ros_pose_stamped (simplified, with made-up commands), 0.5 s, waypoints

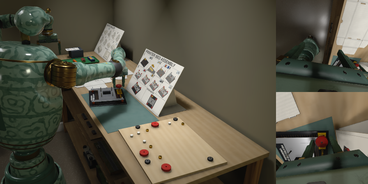R 644 -122 44, 0 1 -100, 81 -58 0, 49. L 463 286 239, 0 0 -100, 78 -62 0, 110. Base. Camera -659 -1074 720, 78 48 -41, 53 -85 1
right_pose: {position: {x: 0.6438, y: -0.1219, z: 0.0436}, orientation: {x: -0.890, y: -0.457, z: -0.002, w: 0.002}}
right_gripper: {position: 0.0494}
left_pose: {position: {x: 0.4630, y: 0.2859, z: 0.2390}, orientation: {x: -0.900, y: -0.436, z: 0.000, w: 0.002}}
left_gripper: {position: 0.1100}
base: {forward: 0.0000, left: 0.0000, turn_left: 0.000}

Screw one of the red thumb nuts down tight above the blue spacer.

right_pose: {position: {x: 0.6443, y: -0.1217, z: 0.0443}, orientation: {x: -0.508, y: -0.861, z: -0.003, w: 0.001}}
left_pose: {position: {x: 0.4628, y: 0.2858, z: 0.2389}, orientation: {x: -0.901, y: -0.435, z: 0.000, w: 0.005}}
base: {forward: -0.0001, left: -0.0001, turn_left: 0.000}
